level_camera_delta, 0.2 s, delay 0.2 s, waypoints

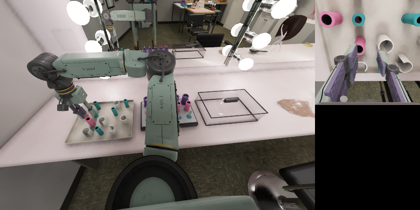R -349 419 314, 1 100 0, 100 -1 10, 36. Base. Head -6 49. Camera 533, 0 75 66, 100 0 0

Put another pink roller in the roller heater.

R482514497500501501500 B500500500
